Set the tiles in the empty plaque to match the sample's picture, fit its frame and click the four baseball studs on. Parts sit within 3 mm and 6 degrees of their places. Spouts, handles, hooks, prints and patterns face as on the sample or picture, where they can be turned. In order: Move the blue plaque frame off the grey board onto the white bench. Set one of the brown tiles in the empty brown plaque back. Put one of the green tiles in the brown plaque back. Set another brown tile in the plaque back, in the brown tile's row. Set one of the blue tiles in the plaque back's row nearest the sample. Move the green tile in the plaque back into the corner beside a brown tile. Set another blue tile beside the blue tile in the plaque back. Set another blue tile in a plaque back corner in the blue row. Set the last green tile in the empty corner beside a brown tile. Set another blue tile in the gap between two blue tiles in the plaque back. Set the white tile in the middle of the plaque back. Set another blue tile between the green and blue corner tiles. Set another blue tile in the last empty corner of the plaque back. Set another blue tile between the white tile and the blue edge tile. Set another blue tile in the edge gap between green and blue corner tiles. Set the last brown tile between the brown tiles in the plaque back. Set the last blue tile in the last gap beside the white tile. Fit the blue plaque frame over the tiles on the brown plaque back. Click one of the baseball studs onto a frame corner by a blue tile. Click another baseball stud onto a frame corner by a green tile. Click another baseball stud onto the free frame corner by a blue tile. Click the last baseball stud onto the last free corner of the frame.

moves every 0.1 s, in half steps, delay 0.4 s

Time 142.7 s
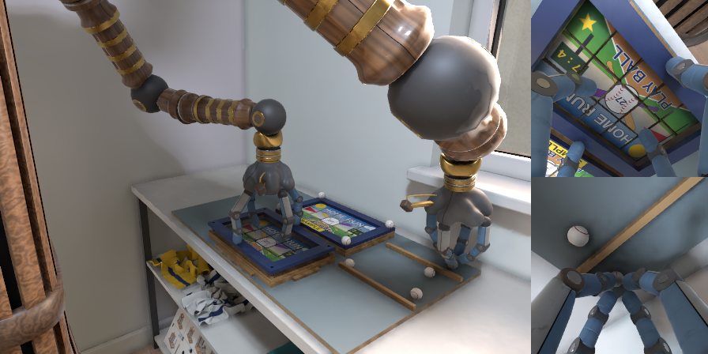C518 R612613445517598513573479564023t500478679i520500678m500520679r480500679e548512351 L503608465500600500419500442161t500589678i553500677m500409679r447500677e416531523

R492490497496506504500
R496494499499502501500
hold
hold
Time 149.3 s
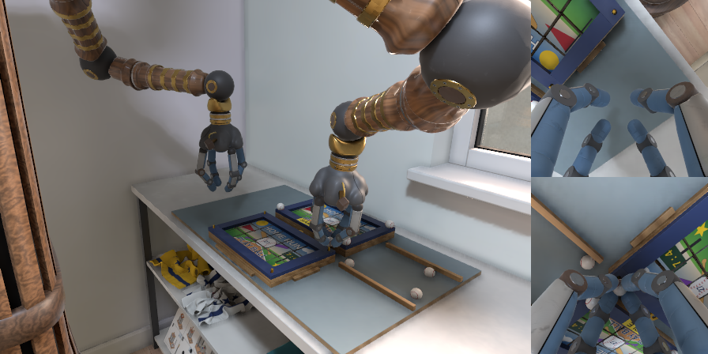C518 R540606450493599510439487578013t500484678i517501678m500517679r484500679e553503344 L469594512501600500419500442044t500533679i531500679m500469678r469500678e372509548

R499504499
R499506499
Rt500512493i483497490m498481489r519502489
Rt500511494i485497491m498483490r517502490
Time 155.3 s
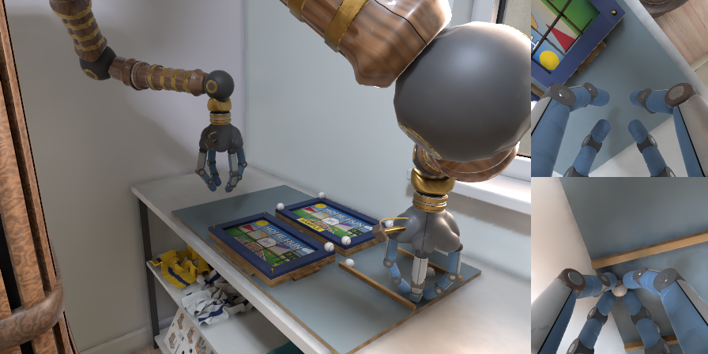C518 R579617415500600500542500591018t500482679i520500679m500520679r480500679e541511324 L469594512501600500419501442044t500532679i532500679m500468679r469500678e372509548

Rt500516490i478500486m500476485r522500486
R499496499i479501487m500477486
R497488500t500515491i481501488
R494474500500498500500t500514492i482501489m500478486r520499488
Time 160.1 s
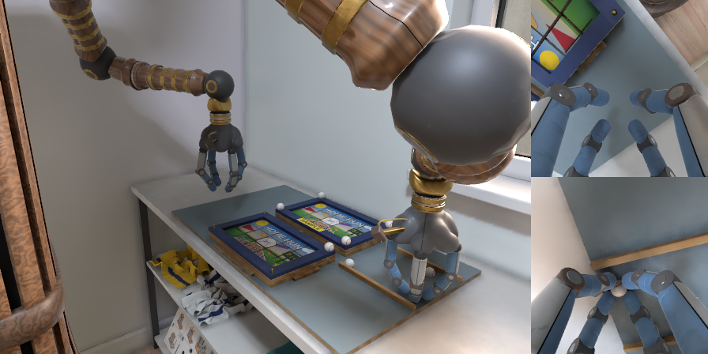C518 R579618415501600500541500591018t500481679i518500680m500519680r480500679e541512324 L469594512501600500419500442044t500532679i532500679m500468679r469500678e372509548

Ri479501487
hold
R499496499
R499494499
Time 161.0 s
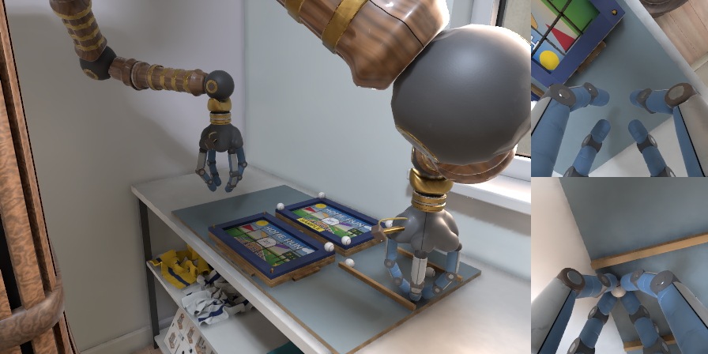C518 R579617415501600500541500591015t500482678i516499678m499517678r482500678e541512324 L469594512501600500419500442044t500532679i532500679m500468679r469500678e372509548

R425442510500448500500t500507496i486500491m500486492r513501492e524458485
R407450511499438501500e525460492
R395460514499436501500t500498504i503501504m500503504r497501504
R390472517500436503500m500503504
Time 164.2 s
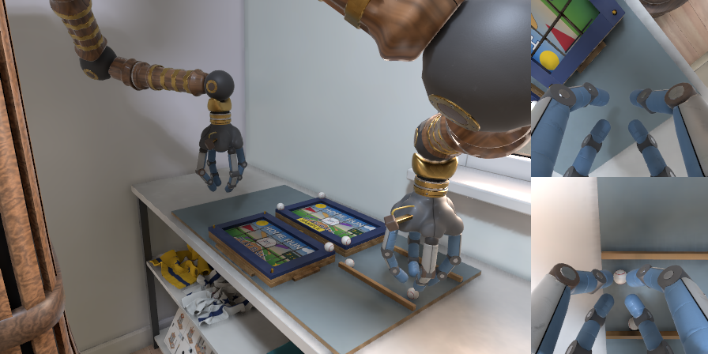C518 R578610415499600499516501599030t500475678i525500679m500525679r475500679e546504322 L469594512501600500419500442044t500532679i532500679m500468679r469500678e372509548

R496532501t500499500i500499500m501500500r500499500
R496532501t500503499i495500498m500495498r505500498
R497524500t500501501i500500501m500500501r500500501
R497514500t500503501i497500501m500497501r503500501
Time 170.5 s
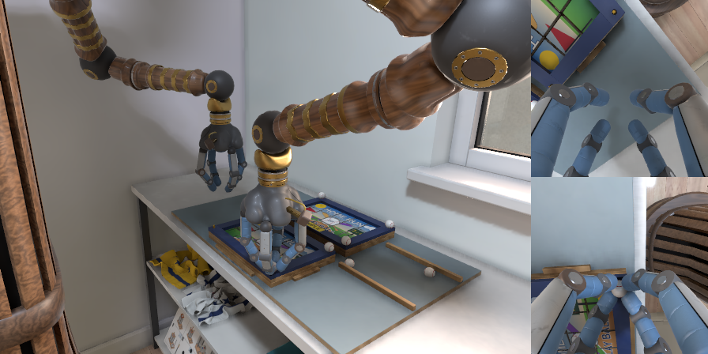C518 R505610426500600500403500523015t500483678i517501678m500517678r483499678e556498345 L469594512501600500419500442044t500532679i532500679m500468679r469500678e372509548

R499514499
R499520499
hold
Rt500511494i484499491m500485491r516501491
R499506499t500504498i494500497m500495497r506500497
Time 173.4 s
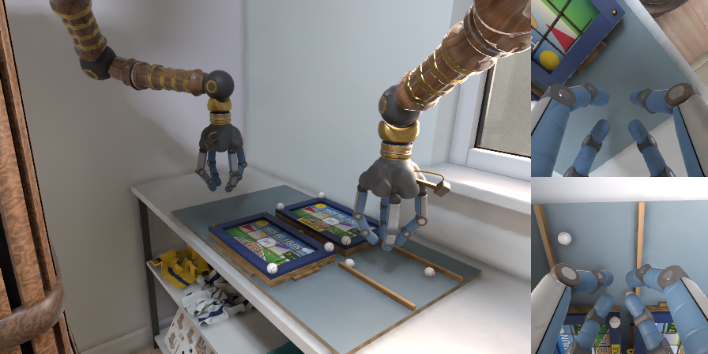C518 R570598432500600500402500518030t500475679i524500679m500525679r476500678e566474342 L469594512501600500419501442044t500532679i532500679m500468679r469500678e372509548

R517530500
R501518499500500497500
hold
hold
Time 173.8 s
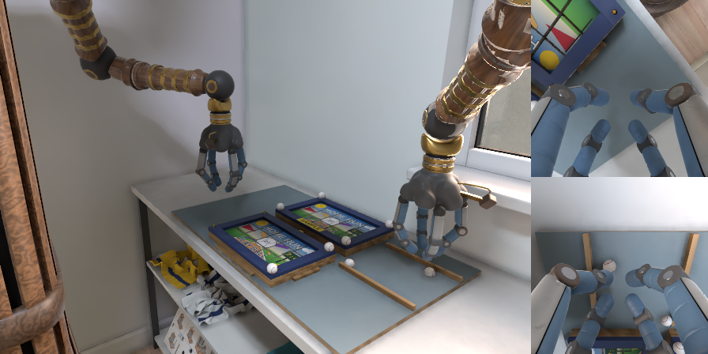C518 R591606434500600501401500516030t500475679i524500679m500525679r476500678e566479349 L469594512501600500419500442044t500532679i532500679m500468679r469500678e372509548

hold
R497518500i501500500m500501500r499500500
R497536500
R497536500
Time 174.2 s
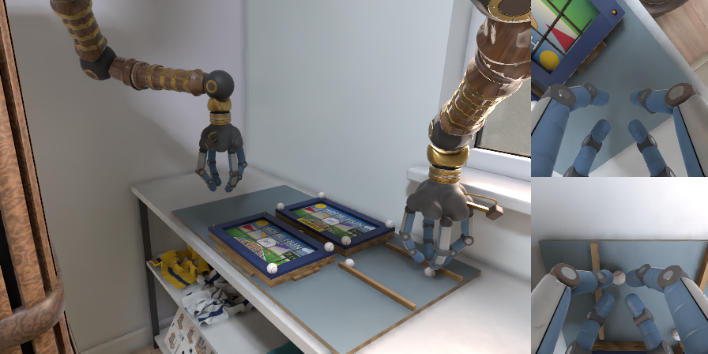C518 R594610435501600501401501516030t500475679i524500679m500525679r476500678e565481351 L469594512501600500419501442044t500532679i532500679m500468679r469500678e372509548

R497524500t500502500i498500500m500497500r502500500
R497514500t500505500i496500500m500495500r504500500
hold
R499500499t500505500i495500500m500494499r504500500
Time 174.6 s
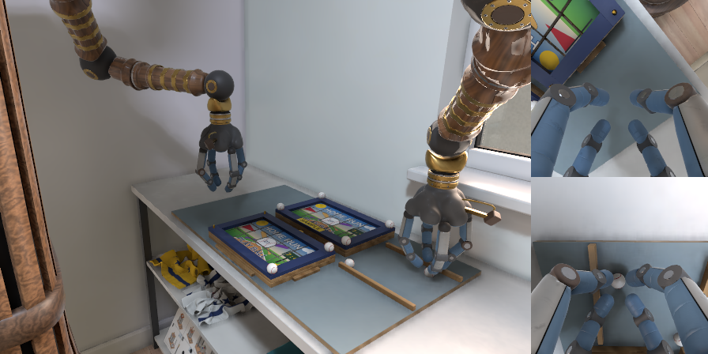C518 R594614435501600501401501516030t500475679i525500678m500525679r475500678e564484353 L469594512501600500419500442044t500532679i532500679m500468679r469500678e372509548

Rt500505500i495500500m500494499r504500500
Rt500505500i495500500m500495500r504500500
Rt500499500i495500500m500500499r499500500
Rt500502499i498500499m500497499r502500499
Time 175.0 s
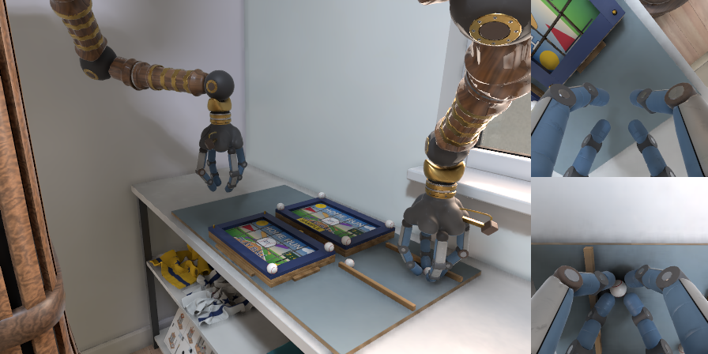C518 R593618435501600501401501516023t500479679i522500679m500522679r478500679e563487354 L469594512501600500419500442044t500532679i532500679m500468679r469500678e372509548

Rt500508496i491500495m500489494r510500495
R499496499t500514493i484500490m500481490r518500490
R499494499t500512493i485500491m500483490r516500491
R499492499
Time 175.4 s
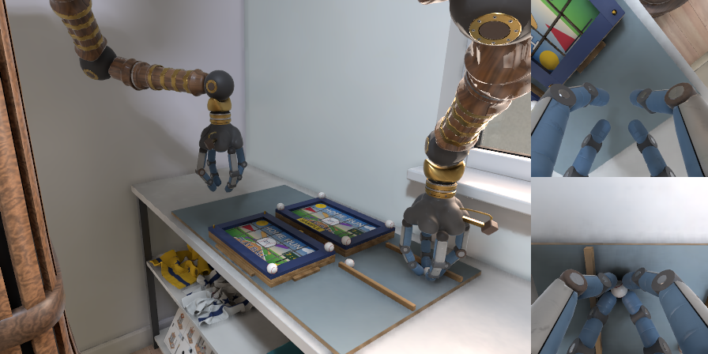C518 R593618435501600501401501516019t500481680i518500680m500520679r479500679e563487354 L469594512501600500419500442044t500532679i532500679m500468679r469500678e372509548

R499490499m500483491r515499492
Rt500512494
Ri485500491m500482490r516499491
hold
Rt500513493i484500491r517499491
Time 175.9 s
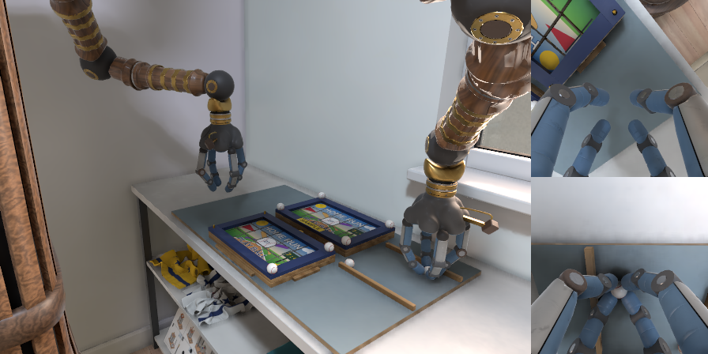C518 R593617435501600501401501516016t500483679i517500678m500518679r481501678e563487354 L469594512501600500419500442044t500532679i532500679m500468679r469500678e372509548

R497496500m501481489r517499490 L496498499
R494488500i483500490r518499490 L482492501
R492476503t500514492m501480488e507484504 L463486506
R480460511 L439484510
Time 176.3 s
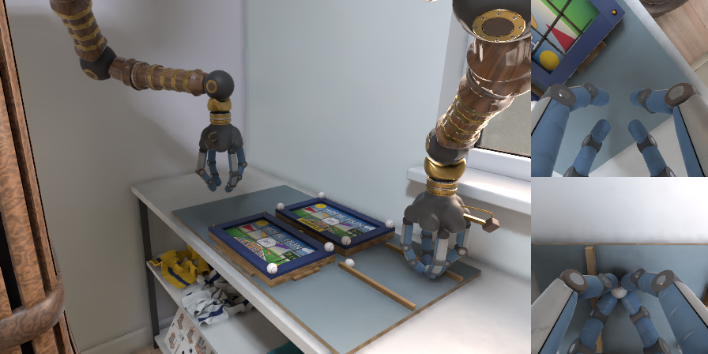C518 R594617435501600501401501516016t500483679i517500678m499518679r481500678e563486353 L469594512501600500419500442044t500532679i532500679m500468679r469500678e372509548

R463450525500502500500i482501489m500479488r519499489 L422488512
R440448542500506500500 L418496514
R423452556500508500500t500515491i481501488m500478487r521499488e508482534 L424504511499500501500
R415462565499510501500e505488545 L446512508
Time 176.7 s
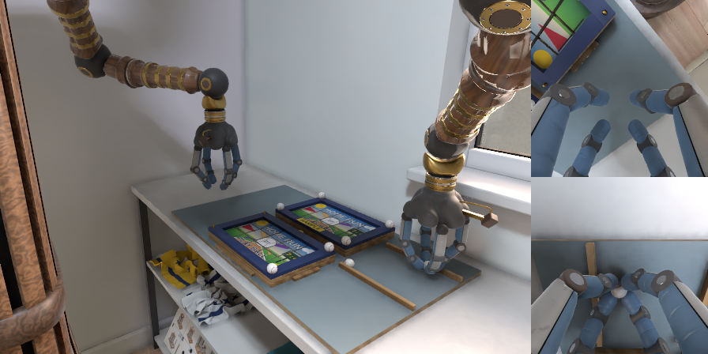C518 R592613435501600501401501516015t500483679i517500678m500518679r481500678e564484353 L464592512501600500419501442044t500532679i532500679m500468679r469500678e368508548

R411472566499510501500e501500552 L472516506
R411478566500508500500e497510554 L489512503
R409482565500508500500e494510559
R408486566501508501500e491514565
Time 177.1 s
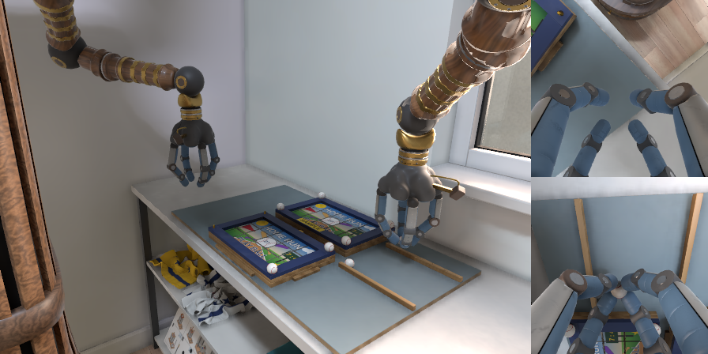C518 R578602446502600501402502521015t500483679i516500678m499518679r482500678e566479355 L447592515501600500419501442044t500532679i532500679m500468679r469500678e350501547

R408488566501506501500e488516568 L499498496
R406492565500506500500e483520573
R408496566500508500500e479522578
R406500568501508501500e474524579
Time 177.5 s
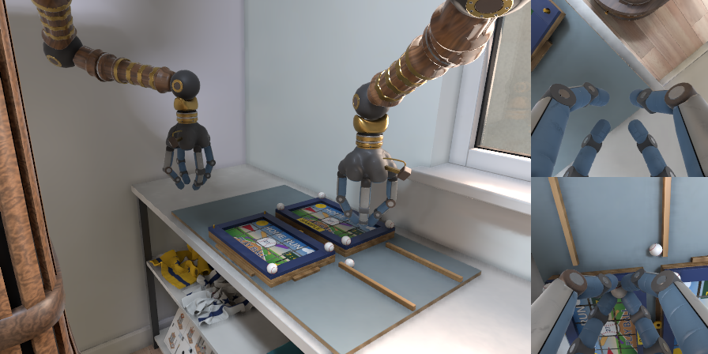C518 R558598461502600500404502528015t500483679i516500678m499518679r482500678e566479367 L445594516500600500419500442044t500532679i532500679m500468679r469500678e347500546

R408502566501506501500e470524578
R411502566501508501500e464526580
R409506565500508500500e459526580
R409512565501508499500e452528582
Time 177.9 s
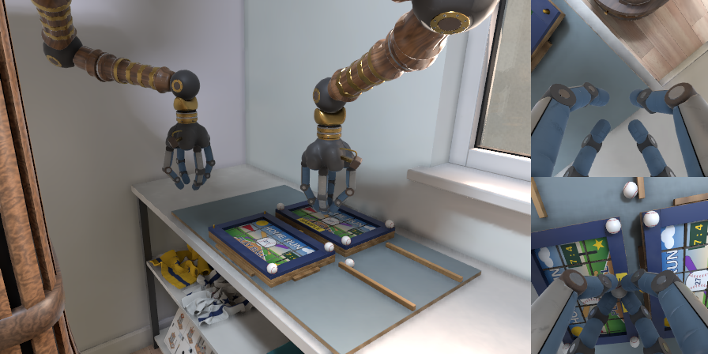C518 R538597477502600500406502534015t500483679i516500678m499518679r482500678e563483382 L444595516500600500419500442044t500532679i532500679m500468679r469500678e347500546

R411518563503508500500e447528578
R422524555501506501500e447528569
R438528542500506500500e452526556
R460528525e465522535
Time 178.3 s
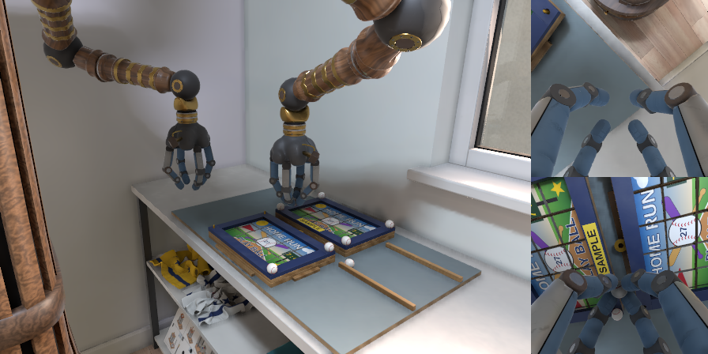C518 R517598492501600500408501539015t500483679i516500678m499518679r482500678e555488400 L444594516500600500419500442044t500532679i532500679m500468679r469500678e347500546

R480524511503500500500i481501489m501477486e477516517
R494514503
hold
hold
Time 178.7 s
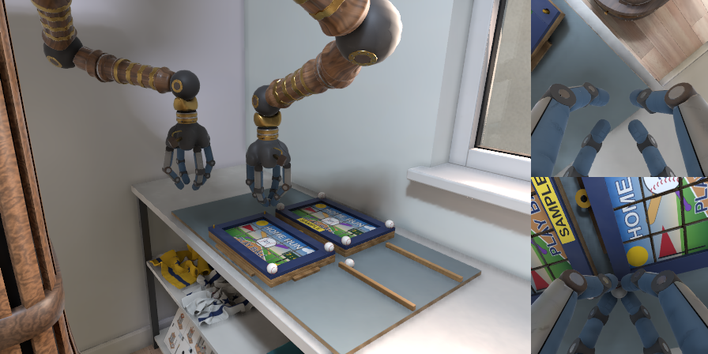C518 R501604504501600499410502544015t500483679i516500678m499518679r482500678e543494416 L444595516500600500419500442044t500532679i532500679m500468679r469500678e347500546

hold
hold
hold
hold
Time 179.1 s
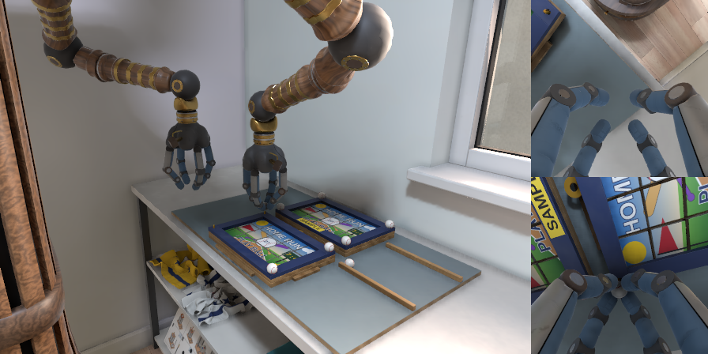C518 R500607505501600500410501544015t500483679i517500678m500518679r482500678e541496418 L445594516500600500419500442044t500532679i532500679m500468679r469500678e348500546

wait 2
R501500493
R503502492
R501500493
hold
R500502497
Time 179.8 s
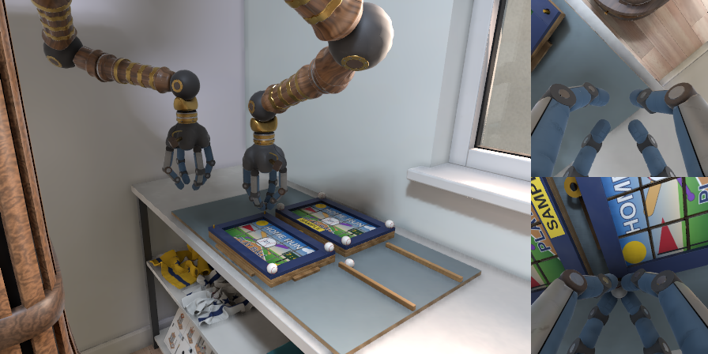C518 R500607505501600500410501544015t500483679i517500678m500518679r482500678e541496418 L444594516500600500419500442044t500532679i532500679m500468679r469500678e347500546

R500506497
R497506497
R499504499
R500504497
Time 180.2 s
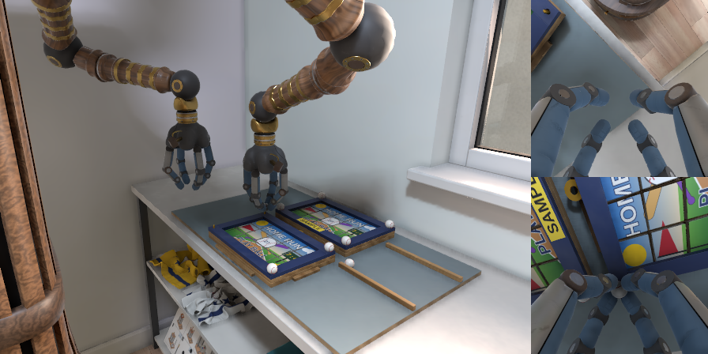C518 R501607504501600500410501544015t500483679i517500678m500518679r482500678e541496417 L445594516500600500419500442044t500532679i532500679m500468679r469500678e347500546

R500506497
R501504496
hold
hold
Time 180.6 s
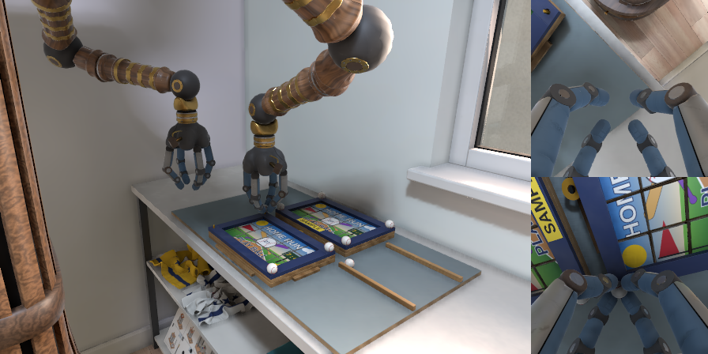C518 R500609504501600500410501543015t500483679i517500678m500518679r482500678e540497417 L444594516500600500419500442044t500532679i532500679m500468679r469500678e347500546

R501500496500506500500
R500500497500510500500t499511493i486501492m501482490r516498491
Rt500504498i495500497m500494497r505499497
Rt500499500i501500500m500501500r499500500
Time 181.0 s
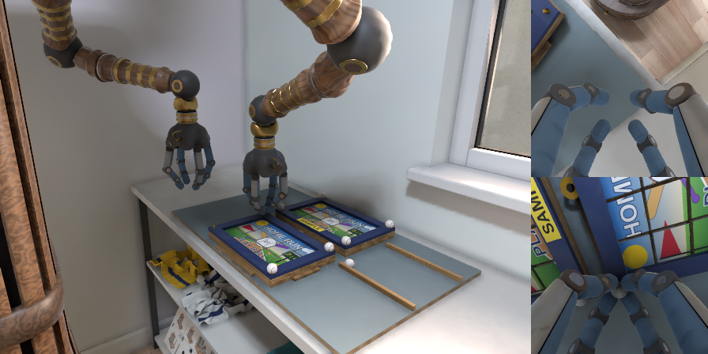C518 R500610504501600500410501543015t500483679i517500678m500518679r482500678e540498417 L444594516500600500419500442044t500532679i532500679m500468679r469500678e347500546

Rt500499500i501500500m500501500r499500500
Rt500498500i502500500m500502500r499500500
Rr499500500
Rm500501499r499500499
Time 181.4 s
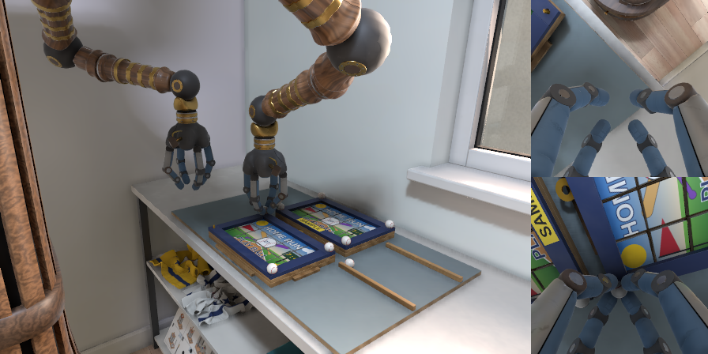C518 R500610504501600500412501547016t500483679i517500678m499518679r481500678e540499417 L444594516500600500419500442044t500532679i532500679m500468679r469500678e347500546

Rt500499500i501500500
hold
R500496497
R500492497t500503500i498500500m501498500r501499501
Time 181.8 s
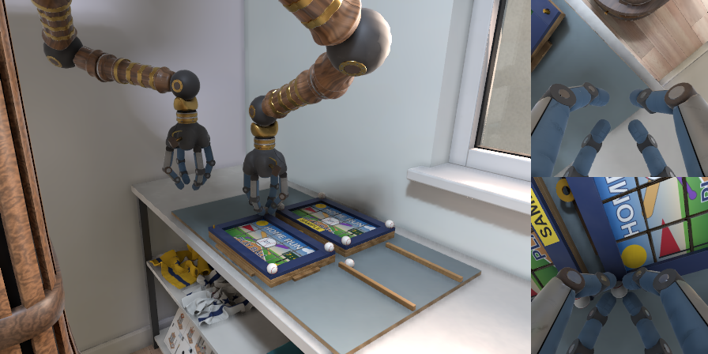C518 R500610504501600500412501547021t500480679i519500678m499521679r479501679e540499417 L445594516500600500419500442044t500532679i532500679m500468679r469500678e347500546

Rt500505500i496500501m501496501r503499501
Rt500505500
Rt500505500i495500500m500495500r505500500
Rt500503498i496500497m500495497r503500498
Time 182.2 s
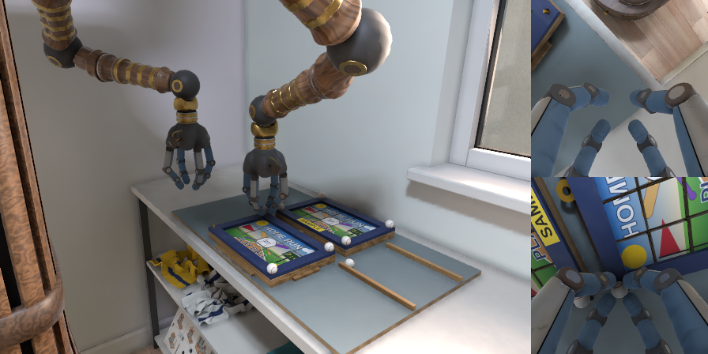C518 R500610504501600500412501547022t500480679i520500678m499521678r478501678e540498417 L445594516500600500419500442044t500532679i532500679m500468679r469500678e347500546

Rt500508495i488500493m500487493r512500494
Rt500514491i481500487m500480487r519500488
Rt500515491i479500487m500477486r521500487
Rt500512493i484500491m500482489r516500490
Rt500505497i493501497m500490495r507501497
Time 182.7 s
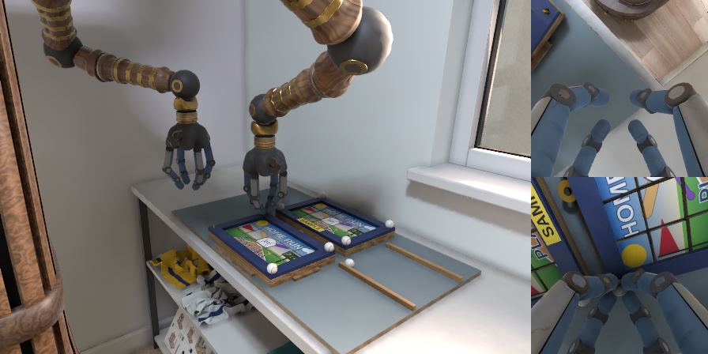C518 R501609504501600500412501547016t500484680i517500680m500519680r480500679e540498417 L444594516500600500419500442044t500532679i532500679m500468679r469500678e347500546

R499504496t500502499i498501499m500494497r502502499
R499508496i498502499
R499512496
R499520496
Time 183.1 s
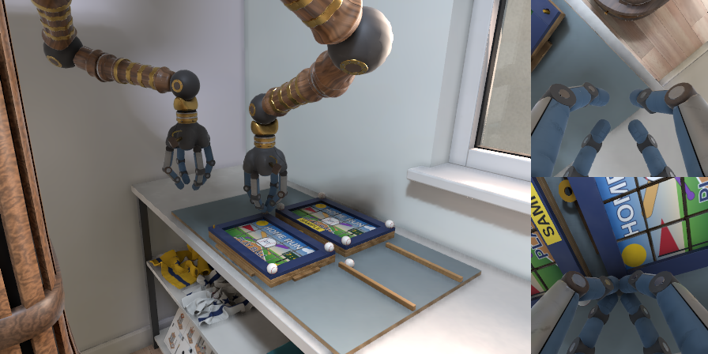C518 R501609504501600500412501547009t500487677i513499676m500516678r485499676e540498417 L444594516500600500419500442044t500532679i532500679m500468679r469500678e347500546

R500526497
R499528496i496501498m500494497r504501498
R499524496t500502499i497501499m500495498r503501499
R499514496500500500500t500501500i499500500m500498500r501500500
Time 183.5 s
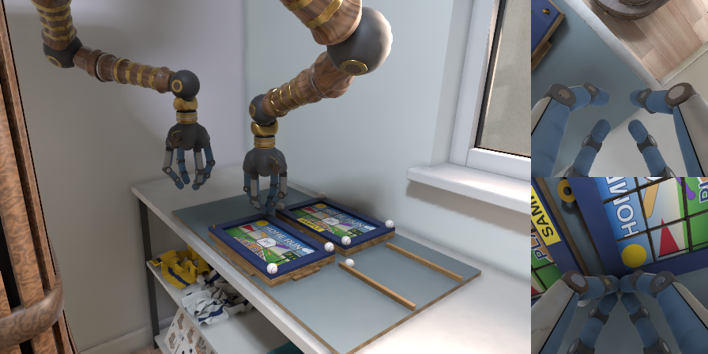C518 R500609504501600500412501547011t500486678i514499677m500517678r484499677e540498417 L444594516500600500419500442044t500532679i532500679m500468679r469500678e348500546

R499506496t500499500i501500500m500501500r499500500e500498503
R499502496t500499500i501500500m500501500r499500500
R499498496t500498500i502500500m500502500r498500500
R499492496t500497500i503500500m500503500r497500500
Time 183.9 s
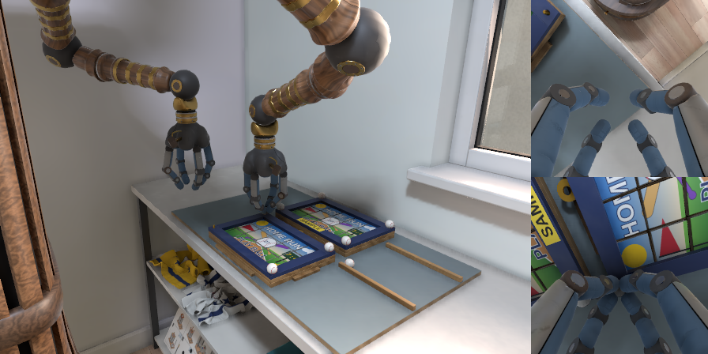C518 R500610504501600500412501547011t500486677i514499676m500517677r484499676e540499417 L444594516500600500419500442044t500532679i532500679m500468679r469500678e348500546

R499486496t500492500i507501500m500506500r493501500
R500476497t500492501i507501502m500506501r493501502
R500468497t500499502i502501503m500499502r498501503
R506466489t500503501m500498501r500501502
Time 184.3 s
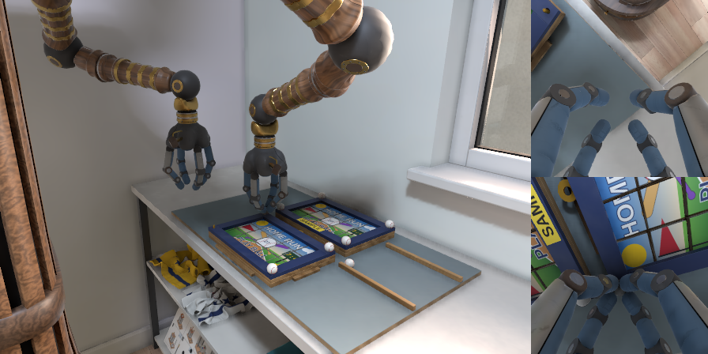C518 R501609504501600500412501547015t500484678i515499677m500519678r482499676e541498417 L445595516500600500419500442044t500532679i532500679m500468679r469500678e348500546

R514468477500498503500m500496500r503500501
R534470461497496508500t500502499i498500499r502500499e534482463
R550472442494494514500t500504498i494500497m500493497r506500497e543482444
R562478429494494517500t500501500i499500500m500499500r503500500e544486425
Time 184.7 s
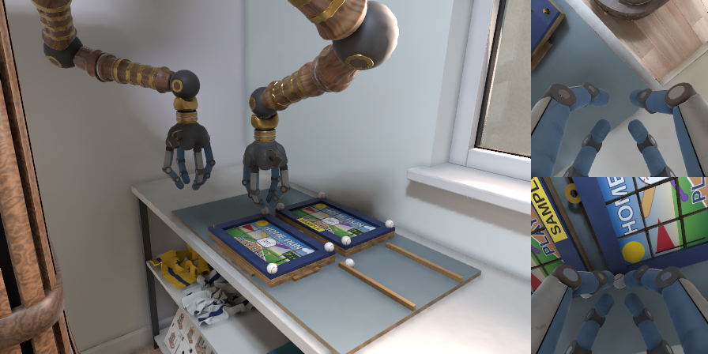C518 R501604504501600501412501547025t500478679i521500679m500523679r476500679e542496416 L444594516500600500419500442044t500532679i532500679m500468679r469500678e347500546

R571484421494492517500t500499501e541490417
R572490417494492517500t500498501e536492414
R571496415494494517500e529494418
R571500418496494516500e521496422
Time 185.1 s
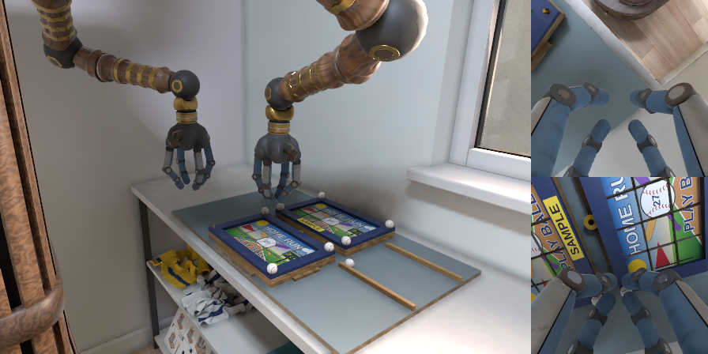C518 R509597494494600498411495544015t500483678i517500678m500518678r481500677e550492407 L445594516500600500419500442044t500532679i532500679m500468679r469500678e347500546

R572504420496492516500e516498428
R574510418496492516500e512500435
R571514418496494516500e506504441
R571522418494494517500e500510449
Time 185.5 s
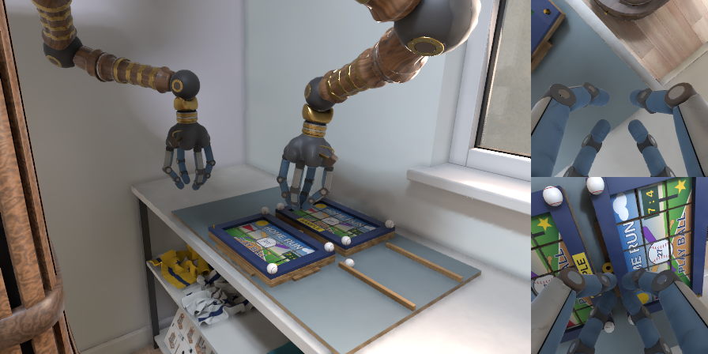C518 R525596476482598495409485540018t500481679i518500679m500519679r481500679e559490387 L445594516500600500419500442044t500532679i532500679m500468679r469500678e347500546

R567530422496492518500e496514462
R557538435497494514500e493518476
R543542449e490520490
R524538470499498501500e490518501
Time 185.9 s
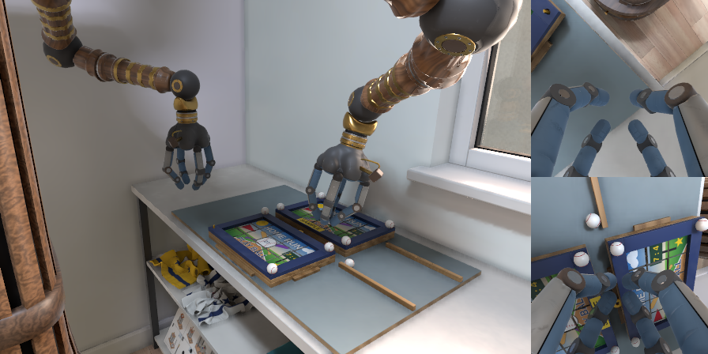C518 R540598458470595491410475535018t500481679i518500679m500519679r481500679e561490370 L445594516500600500419500442044t500532679i532500679m500468679r469500678e347500546

R511528486
R501516493
hold
hold
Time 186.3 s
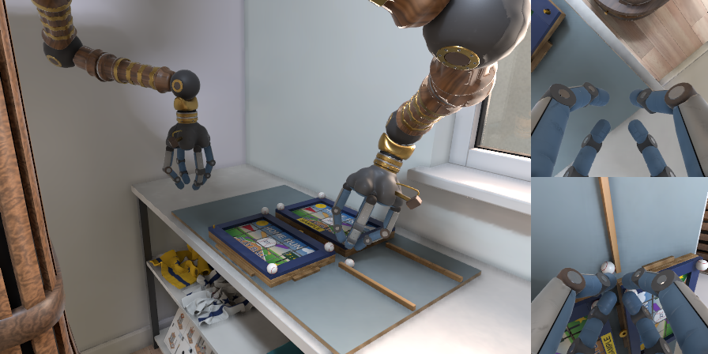C518 R552607445462592488411467533018t500481679i518500679m500519679r481500679e560494363 L445594516500600500419500442044t500532679i532500679m500468679r469500678e347500546

hold
R497512503
R496526504
R494526503499500499500
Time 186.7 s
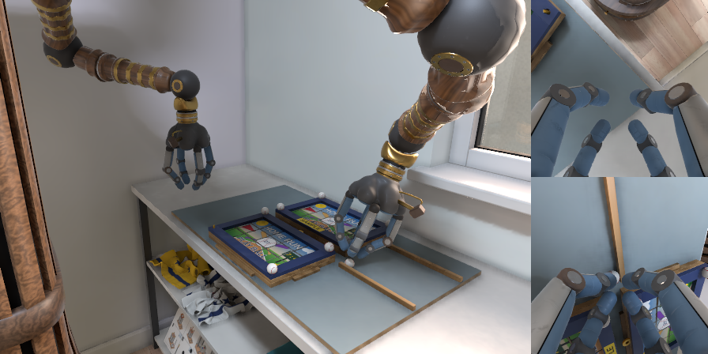C518 R552610444462592488411467532018t500481679i518500679m500519679r481500679e559496363 L445594516500600500419500442044t500532679i532500679m500468679r469500678e347500546

R497518500
R499510499
R499504499
R501500499503500494500
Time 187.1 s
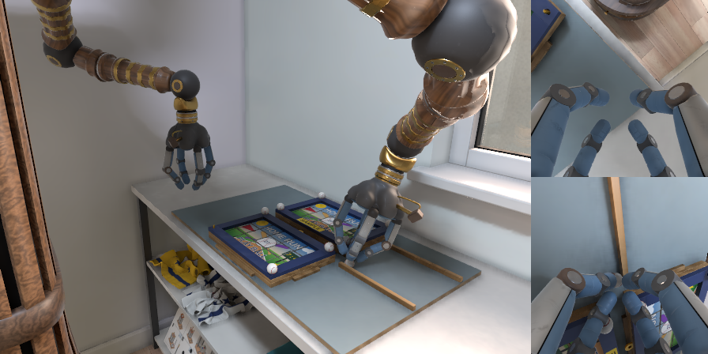C518 R552614445462592487411468532018t500481679i518500679m500519679r481500679e558497364 L445594516500600500419500442044t500532679i532500679m500468679r469500678e347500546

R504498499504500490500
R507498499507500484500e509486483
R507498499511500480500
R508496500513500476500
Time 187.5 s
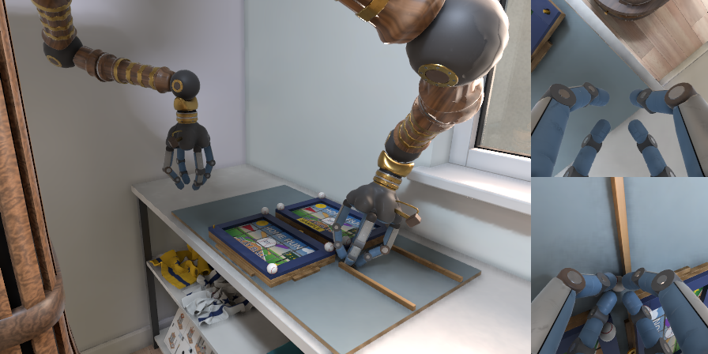C518 R552616445463592487411469533018t500481679i518500679m500519679r481500679e557499366 L445594516500600500419500442044t500532679i532500679m500468679r469500678e347500546

R511496500513502473500
R511496500513502473500
R510498499513500473500
R508500500513500476500m500499500
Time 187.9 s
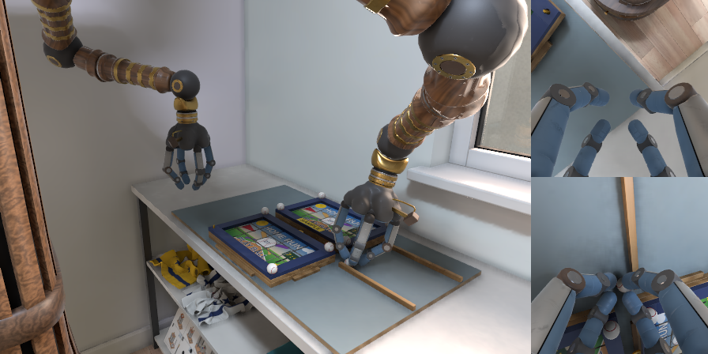C518 R554616446475597493407479531018t500481679i518500679m500519679r481500679e559496361 L445594516500600500419500442044t500532679i532500679m500468679r469500678e347500546

R508500500510500479500e501496487
R506500500507500484500
R503498500504500490500t500497500i503501499m500502500r497500500
R501490499t500494500i508501499m500506500r494500500
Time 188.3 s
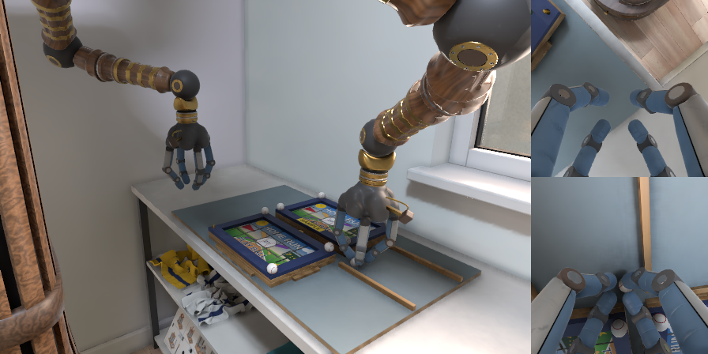C518 R557615446496600503405495530019t500481679i519499679m500520679r481500679e560494354 L444594516500600500419500442044t500532679i532500679m500468679r469500678e347500546

R500480497t500494500i509501499m500507499r494500500
R497478497496490504500i505500500m500505500
R496484496490482507500i501500501m500502500
R497486497490482507500
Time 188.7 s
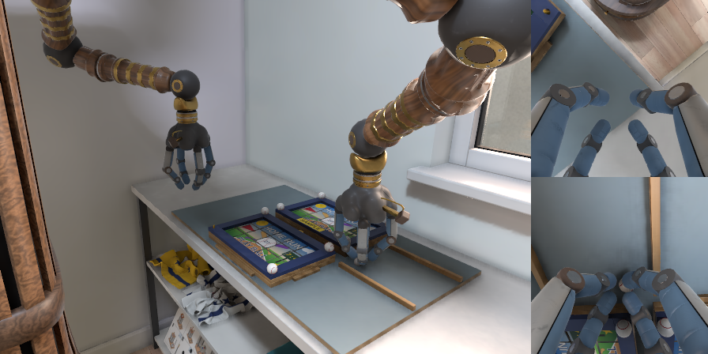C518 R559615447506600507405503530021t500480679i520500679m500520679r480500679e560493351 L445594516500600500419500442044t500532679i532500679m500468679r469500678e347500546

R496488499491486506500
hold
R500496497499498501500
hold
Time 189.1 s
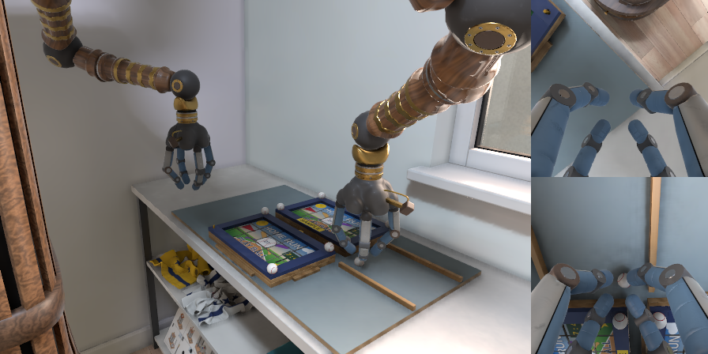C518 R559611446502600503402502522031t500475679i526500679m500526679r475500679e562490353 L445594516500600500419500442044t500532679i532500679m500468679r469500678e347500546

hold
hold
hold
R499500499
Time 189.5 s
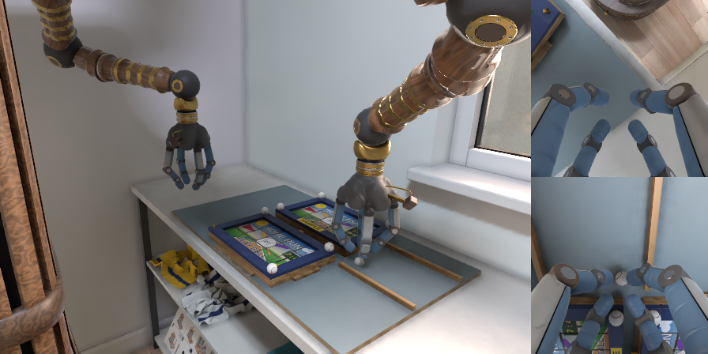C518 R558610446500600500401500517031t500475679i526500679m500526679r475500679e563488355 L445594516500600500419500442044t500532679i532500679m500468679r469500678e347500546

R499502499
hold
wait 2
R496516496500498500500t500501499i498500499m500499499r502500499
R493532496501498501500t500505498i492500497m500493497r507500497
